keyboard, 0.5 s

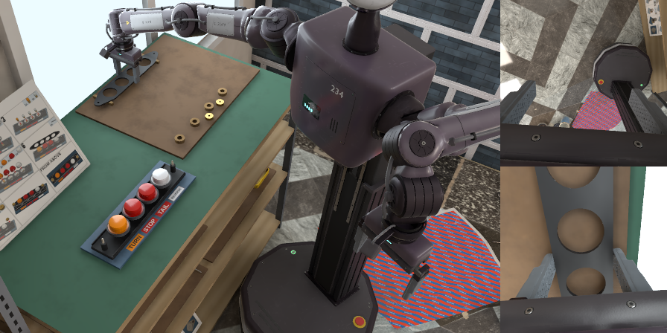R -365 1218 1531, 0 100 0, -88 0 47, 66. L 283 838 533, 0 100 0, -61 0 79, 110. Base. Camera 1247, 4 74 68, 100 -5 0

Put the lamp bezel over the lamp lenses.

R> d2 r57 s13 x10
